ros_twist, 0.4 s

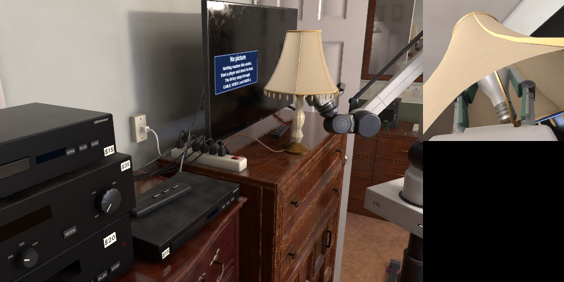R 517 -220 1562, 41 -36 84, -35 -91 -22, 56. Base. Camera 1360 800 1693, -41 -86 -30, -90 43 -2

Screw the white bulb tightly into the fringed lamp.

twist: {linear: {x: -0.002, y: 0.000, z: 0.000}, angular: {x: 0.00, y: 0.01, z: -0.01}}
gripper: {position: 0.067}
cmd_vel: {linear: {x: 0.000, y: 0.000}, angular: {z: 0.000}}
